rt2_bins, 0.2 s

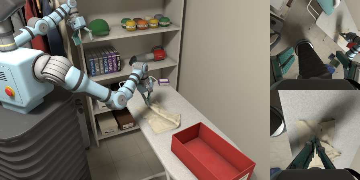R 451 -423 941, 10 -14 -98, 71 -68 17, 1. L 520 17 1235, -8 -34 -94, -12 -93 35, 120. Camera -481 -766 1624, 78 36 -52, 40 -92 -3

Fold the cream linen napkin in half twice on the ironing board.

0 120 136 117 123 119 132 255 128 128 128 128 128 128 0
